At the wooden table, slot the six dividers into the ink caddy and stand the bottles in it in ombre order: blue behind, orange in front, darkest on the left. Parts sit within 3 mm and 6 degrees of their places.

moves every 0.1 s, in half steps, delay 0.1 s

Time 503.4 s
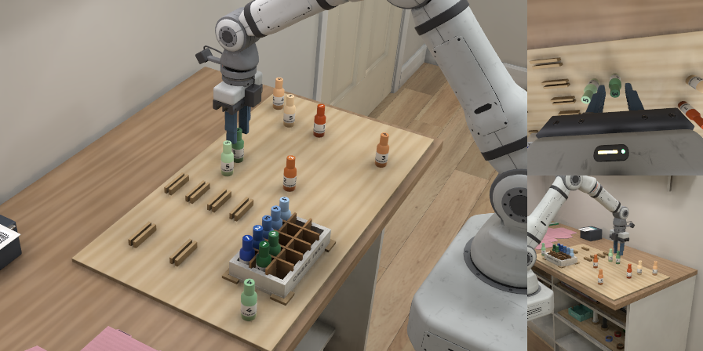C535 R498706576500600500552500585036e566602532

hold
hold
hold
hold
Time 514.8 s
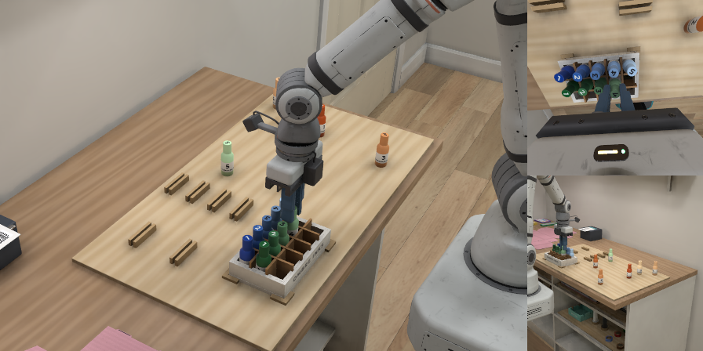C535 R522703505500600500552500585015e592583500

R500514500
hold
hold
R500498500500500500515
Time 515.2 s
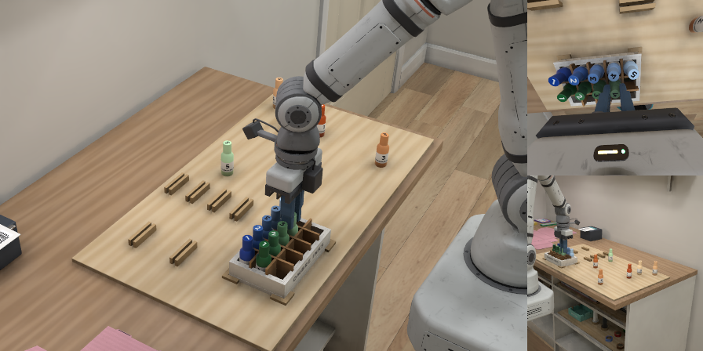C535 R522704505500600500552500585015e591583500

R500500500500500500505
hold
hold
R500496500
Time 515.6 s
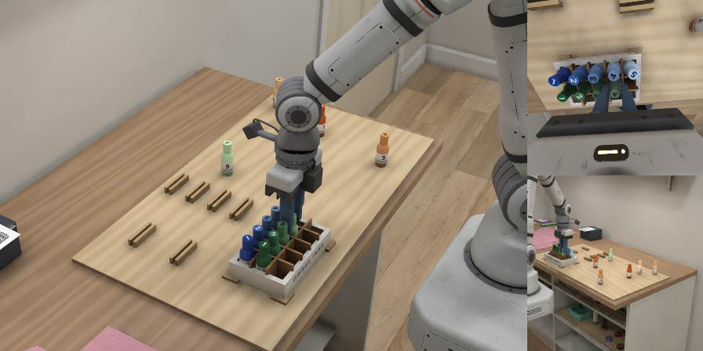C535 R522704505500600500552500585020e591583500

R500476500
R498456504
R489450523
R477458546500500500515
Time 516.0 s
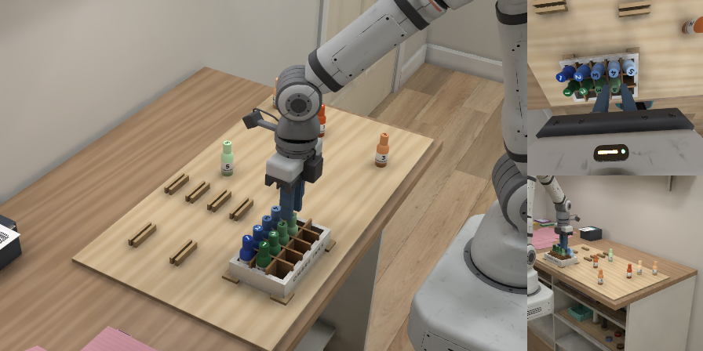C535 R521697507499600500552500585020e595582500

R464476573
R456492592
R449500601
R449500603
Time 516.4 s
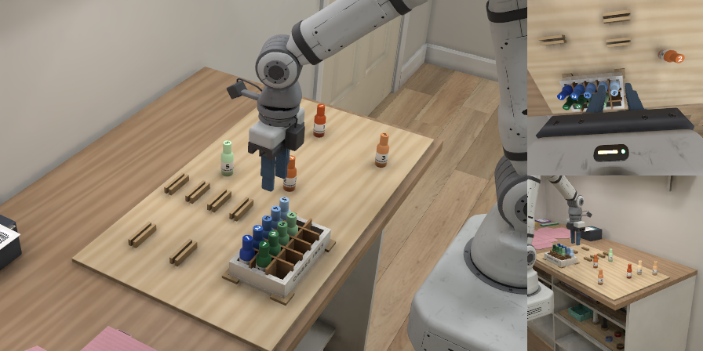C535 R512694525500600500552500585035e588585506

R449500603
R451502603
R449502603
R451502599
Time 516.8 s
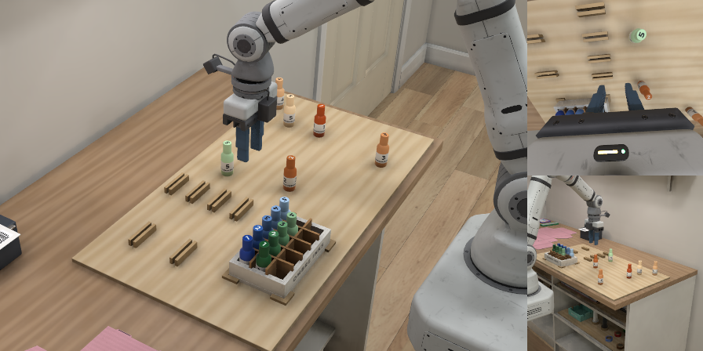C535 R500694550500600500552500585035e577591516

R456506590
R464512575
R477522546
R490528519500500500500
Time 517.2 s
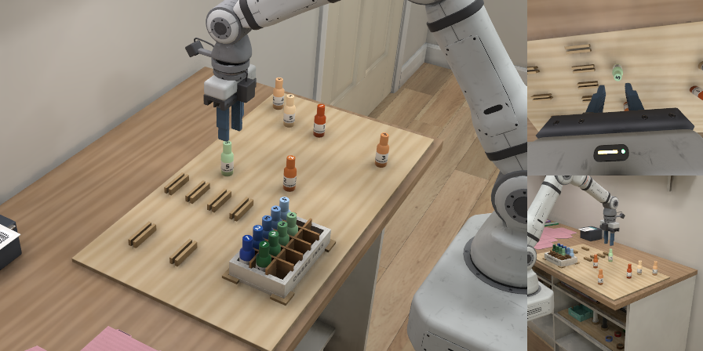C535 R494696563500600500552500585035e568598525

R498518504
hold
R500500500
hold
hold
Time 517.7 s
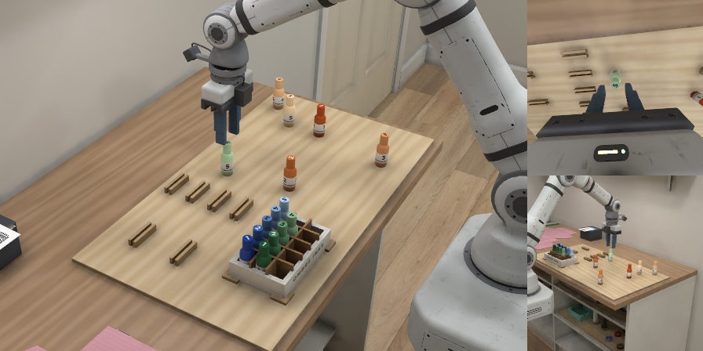C535 R493699564500600500552500585035e567599525

hold
R500516500
R500532502
R500536502
R500530502
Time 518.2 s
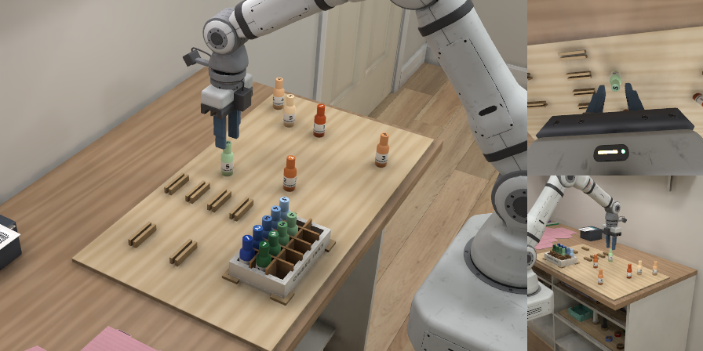C535 R493703564500600500552500585035e565600526

R500516500
hold
hold
R502500500500500500464
R500500500
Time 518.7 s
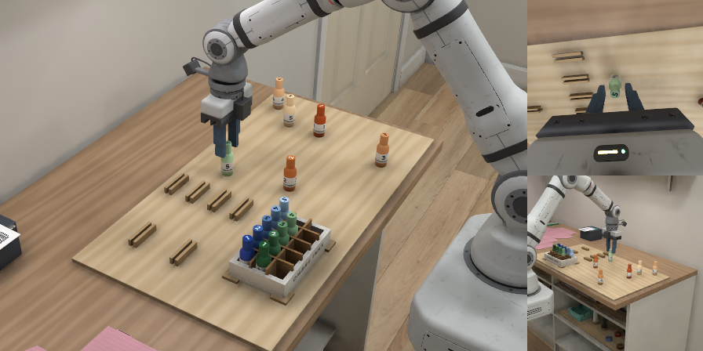C535 R493706564500600500552500585035e564601527

hold
hold
hold
hold
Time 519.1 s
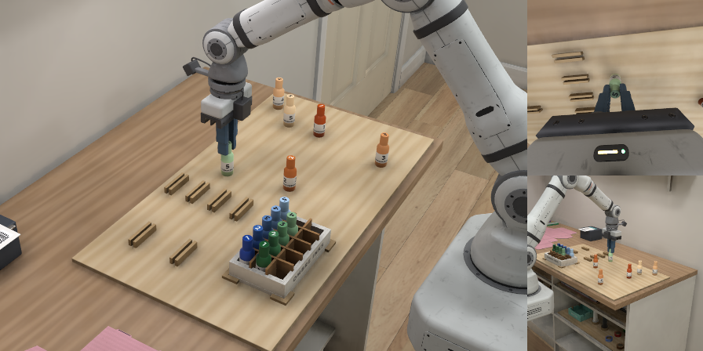C535 R493706564500600500552500585016e564601527

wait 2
R500480500
R500456500
R502428498
R505412494
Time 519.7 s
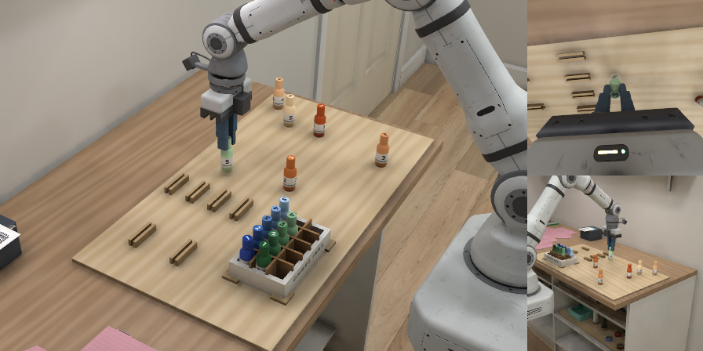C535 R493700564500600500552500585016e567598525

R512406481
R524410462
R539432440
R549456423
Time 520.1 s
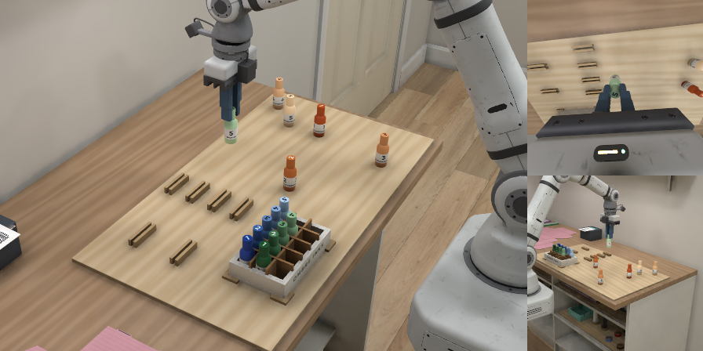C535 R497681558500600500552500585016e578591518

R553478415
R556492412
R556500410
R556500410
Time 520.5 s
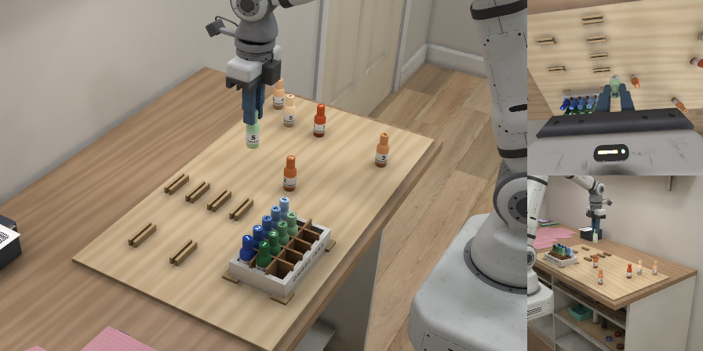C535 R508677540500600500552500585016e591584508

R558500412
R558500412
R551512417
R544528428
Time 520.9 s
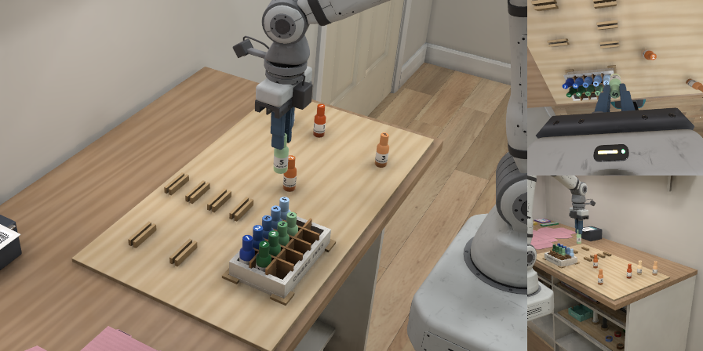C535 R521677520499600500552500585016e604580501

R529552453
R517568476
R505562490
R500542498
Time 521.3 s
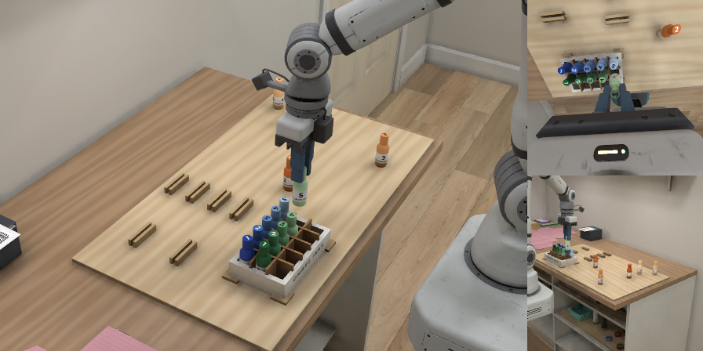C535 R526689512500600500552500585016e603580501

R502520500
hold
hold
hold
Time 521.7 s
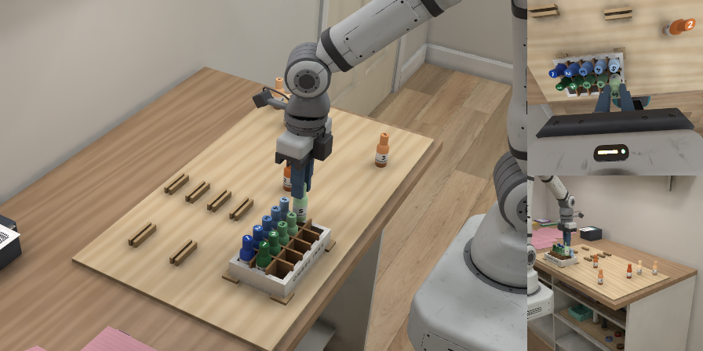C535 R526693511500600500552500585016e601581501

hold
R500500500
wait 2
R500508502
R500516502
R500520502
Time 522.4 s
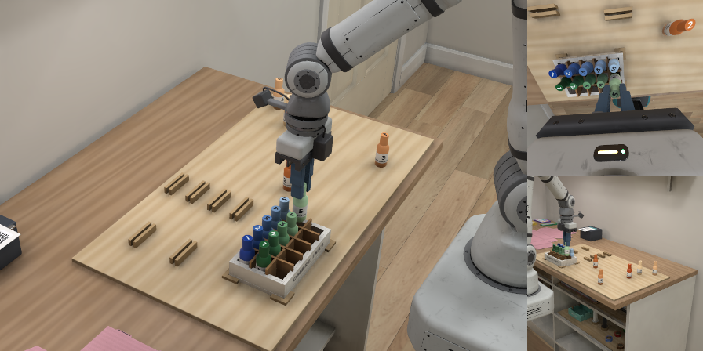C535 R526694512500600500552500585016e600581501

R500522500
R500528500
R500534500
R500532500
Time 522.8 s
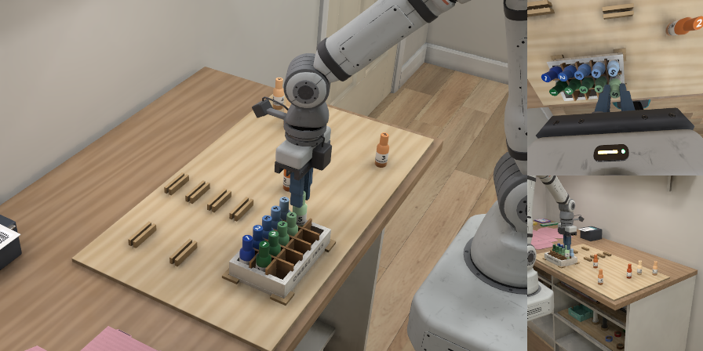C535 R526700512500600500552500585016e596582502

R500526500
R502514500
hold
R500500500
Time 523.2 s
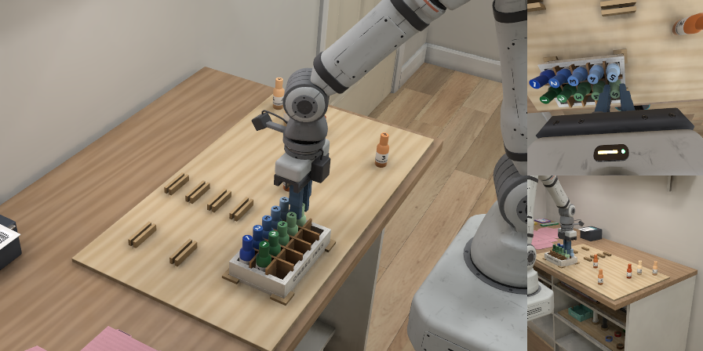C535 R526705512500600500552501585016e594583502

hold
R500500500502500500514
R500500500502500500505
hold
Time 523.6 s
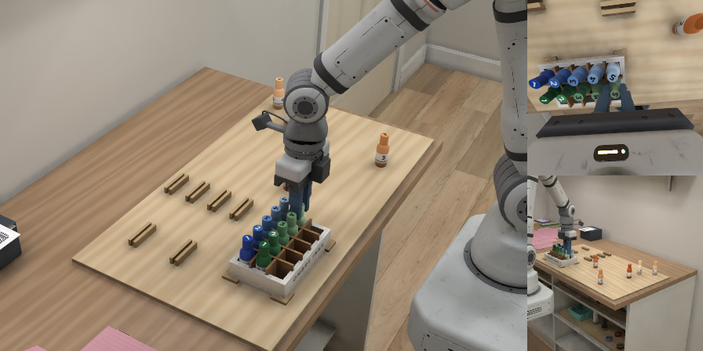C535 R526705512500600500552500585026e593583502

hold
hold
hold
R500496500
R500480500
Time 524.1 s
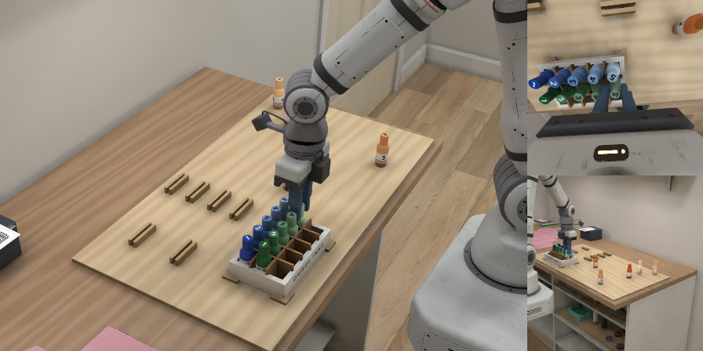C535 R526705512500600500552500585021e594583502

R500460502
R502444514
R506440533498500500515
R511458562
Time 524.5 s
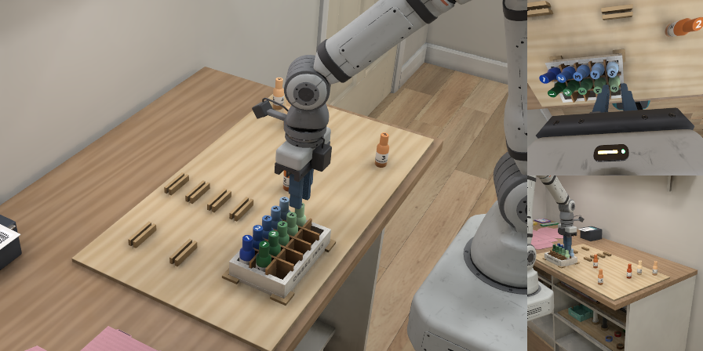C535 R527695514500600500552500585021e601581502

R515480584
R517494598
R519500605
R519502605
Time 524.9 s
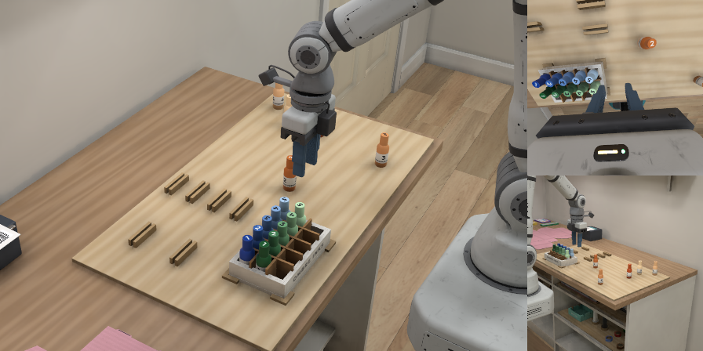C535 R531691535500600499552501585036e602581506

R519502605
R519500605
R519500607
R521502607
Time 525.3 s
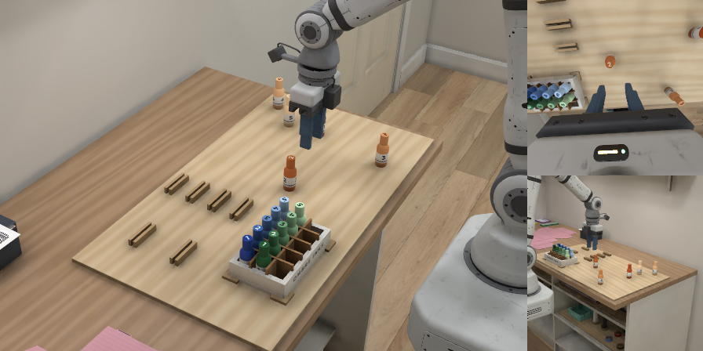C535 R534691555500600499552501585036e599582513

R521502605
R519502605
R519502607
R519502607
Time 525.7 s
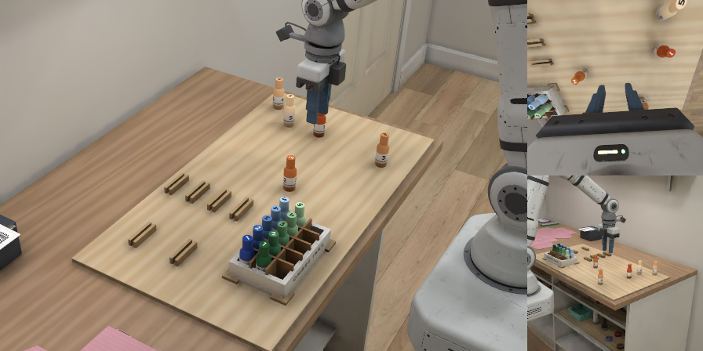C535 R539691577500600499552501585036e595586524

R519504603
R515516586
R511530566502500500500
R506534539
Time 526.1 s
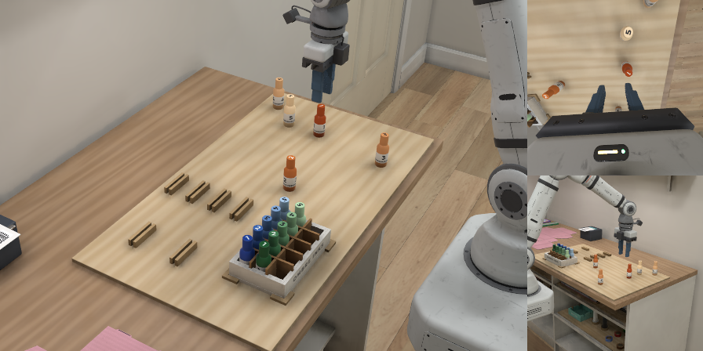C535 R542693598500600499552501585036e592590535

R502532516
R502520504
hold
hold
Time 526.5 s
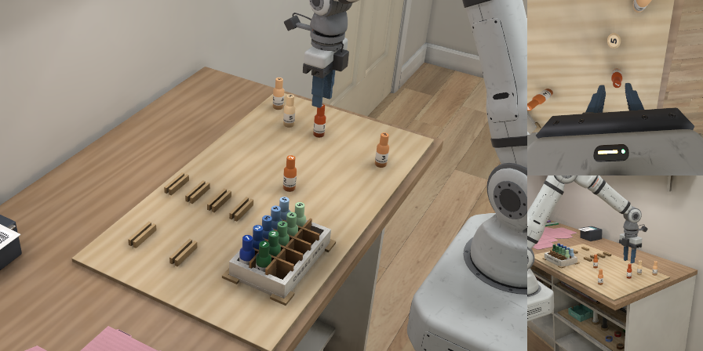C535 R543699601500600500552500585036e590592538

hold
hold
R500516504
R501530508
R501536506
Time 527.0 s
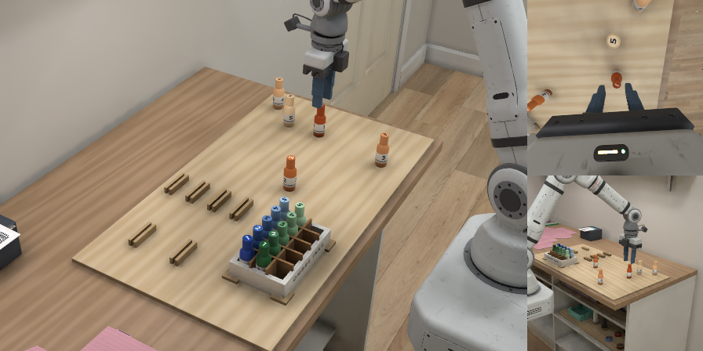C535 R543701602500600500552500585036e589593539

R500530502
R500518500
hold
hold
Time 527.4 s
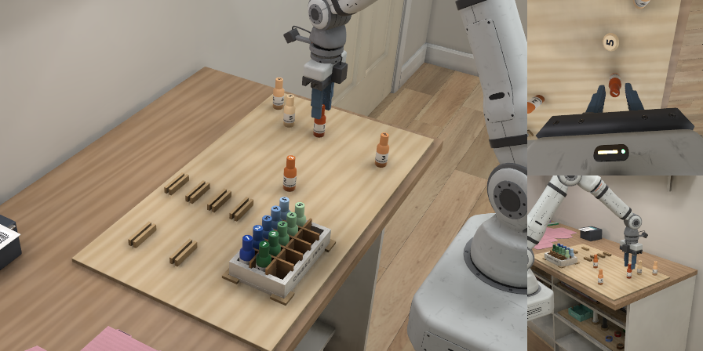C535 R543707602500600500552500585036e588595541

R500498500500500500464
hold
hold
hold
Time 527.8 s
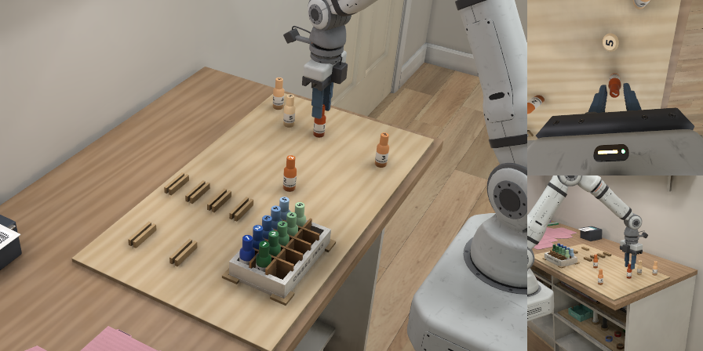C535 R543706602500600500552500585021e588595541

hold
hold
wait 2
R500478500
R500452498
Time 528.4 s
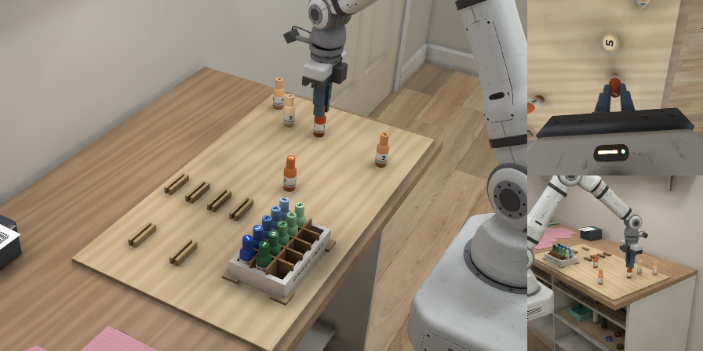C535 R543706602500600500552500585016e589594541

R499422490
R496408479
R491412455
R485428430
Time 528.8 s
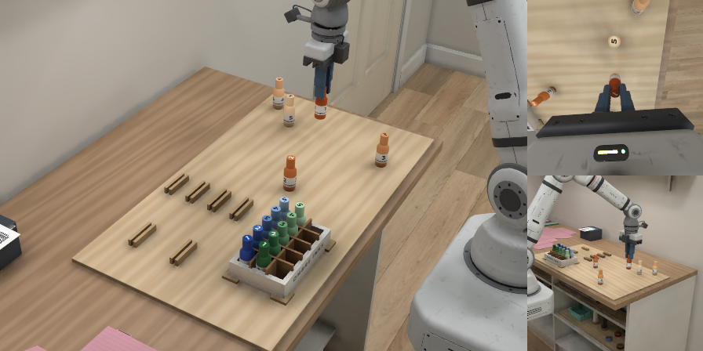C535 R542689599500600500552500585016e594588531

R480454407
R477480395
R476494391
R478498389
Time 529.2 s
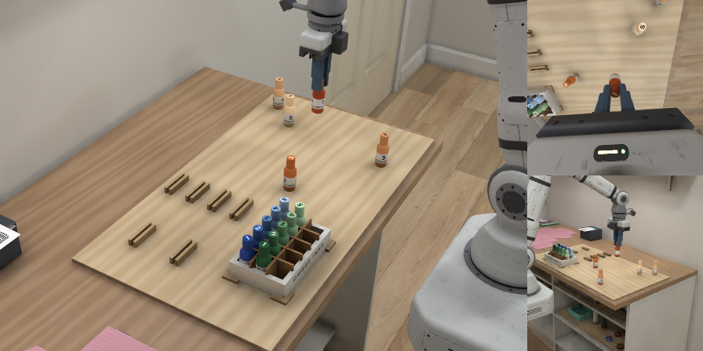C535 R538681579500600501552499585016e599583518

R478500389
R476500389
R476500389
R478500389
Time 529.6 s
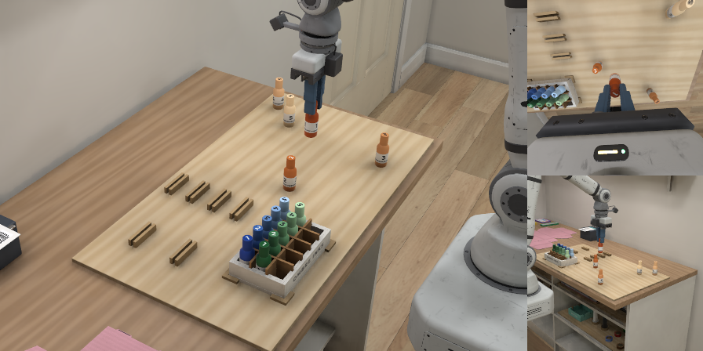C535 R533681555500600501552499585016e603581508

R478500389
R476500389
R476502389
R476502389
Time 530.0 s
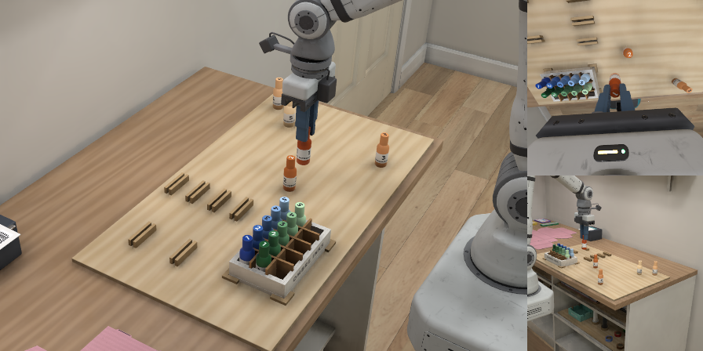C535 R528681531500600501552499585016e606580503

R476500389
R476500389
R476500389
R476502389
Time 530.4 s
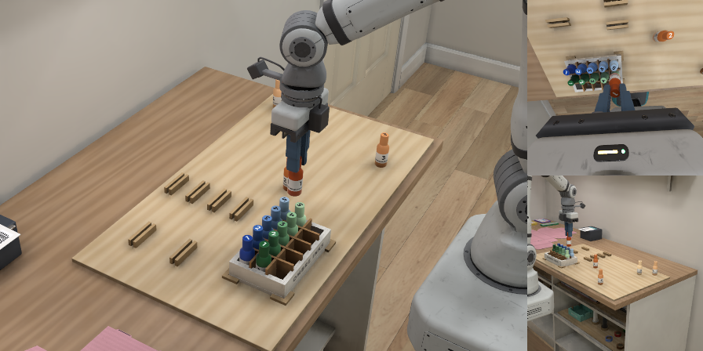C535 R523681507500600501552500585016e605580499

R476504391
R477510399
R482534424
R489556453
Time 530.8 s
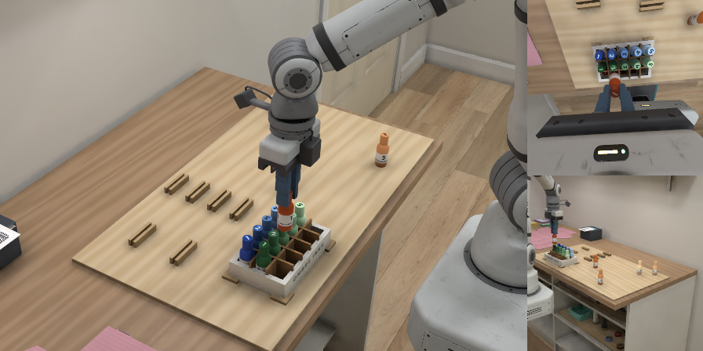C535 R518682485500600500552500585016e599581495

R494556479
R499544494500500500500
R500522498
R500508500
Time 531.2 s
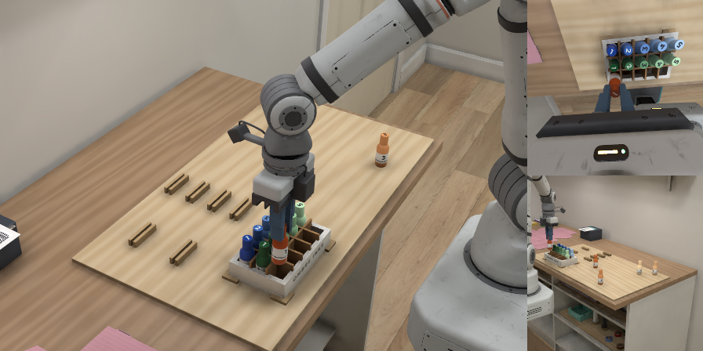C535 R517693481500600500552500585016e593583493

hold
hold
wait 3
R500508498
R502516498
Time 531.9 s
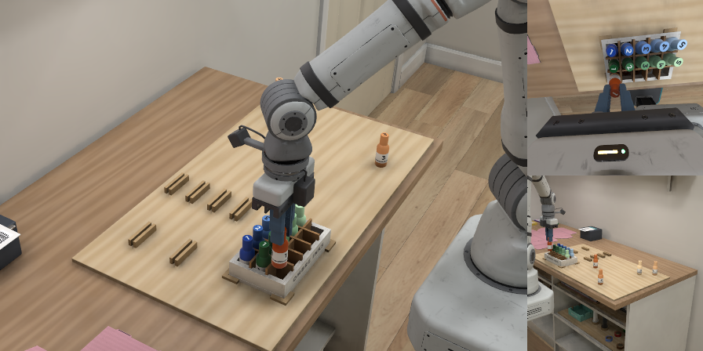C535 R517693481500600500552500585016e593583493

R500520498
R500520500
R500528500
R500536500
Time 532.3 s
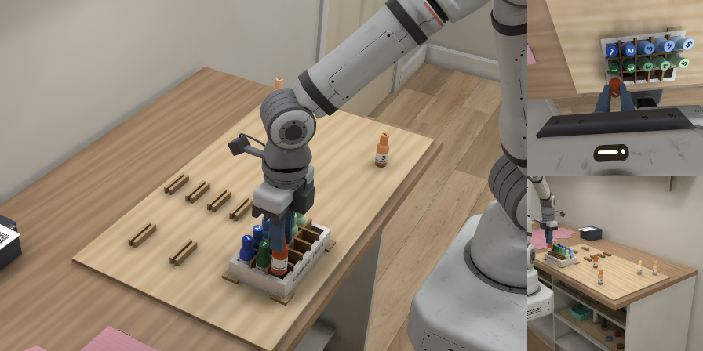C535 R517698481500600500552500585016e590584493

R500534500
R500524500
R500512500
hold
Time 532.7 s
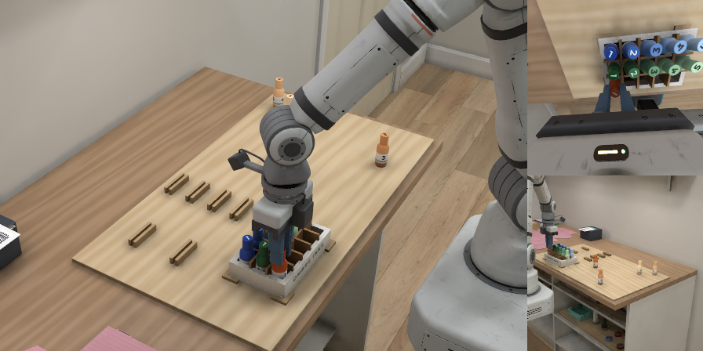C535 R517704481500600500552500585016e586585492

hold
R500500500500500500514
R500500500500500500505
hold
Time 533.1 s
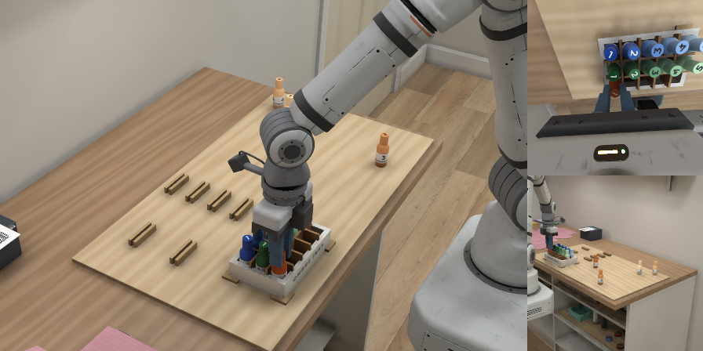C535 R517705481500600500552500585025e586585492

hold
hold
hold
R502496500
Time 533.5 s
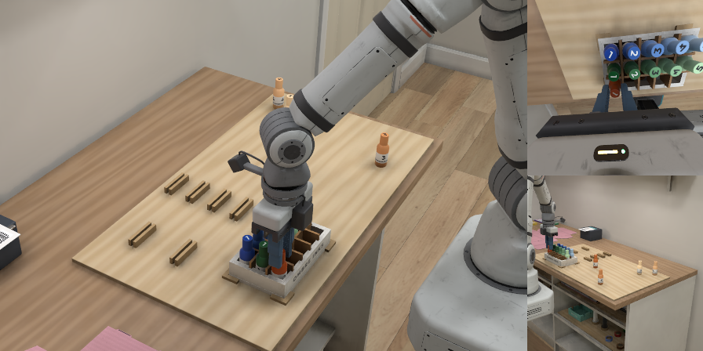C535 R517705481500600500552500585021e586585492

R502478500
R500458502
R500444516
R504442537500500500515
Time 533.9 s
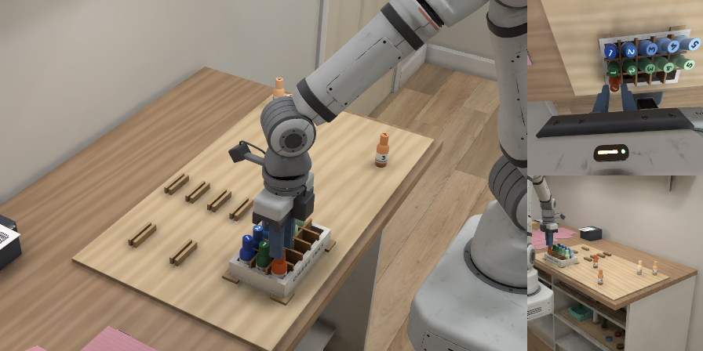C535 R517697482500600500552500585021e591583493

R507458567
R508482591
R511496604
R512500608
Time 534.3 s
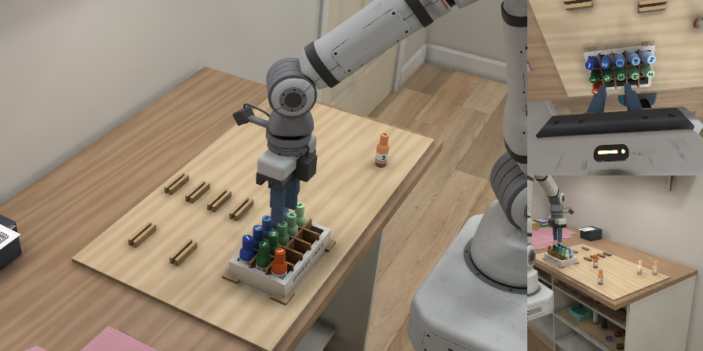C535 R519691500500600500552500585036e597582498

R512500608
R510502610
R510502610
R512500610
